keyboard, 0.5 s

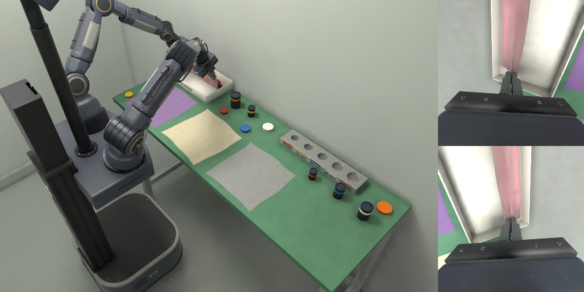R -50 1066 1498, 33 90 30, 65 -44 61, 2. L -185 1067 1643, 33 89 30, -66 45 -61, 2. Base. Camera 2002, -2 72 70, 100 2 0

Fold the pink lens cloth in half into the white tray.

R> a17 f21 s15 k2 j2 x2 L> a17 f21 s15 k2 j2 x2
